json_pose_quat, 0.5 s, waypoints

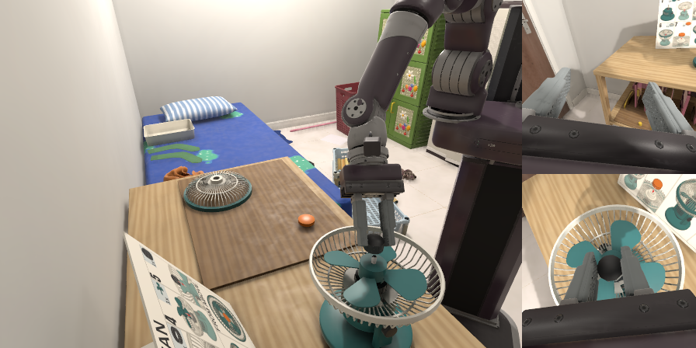R 545 -261 211, 62 31 -72, 46 -89 1, 32. L 318 222 181, 97 -21 -7, -22 -93 -30, 94. Base. Camera 983 -205 564, -75 -46 -48, -50 87 -5
{"right": {"position": [0.545, -0.261, 0.211], "rotation": [0.085, -0.900, -0.221, -0.366], "gripper": 0.032}, "left": {"position": [0.318, 0.222, 0.181], "rotation": [0.033, -0.707, 0.189, -0.681], "gripper": 0.094}, "base": [0.000, 0.000, 0.000]}

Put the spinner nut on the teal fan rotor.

{"right": {"position": [0.556, -0.256, 0.199], "rotation": [0.083, -0.899, -0.221, -0.369], "gripper": 0.022}, "left": {"rotation": [0.033, -0.706, 0.189, -0.681]}}
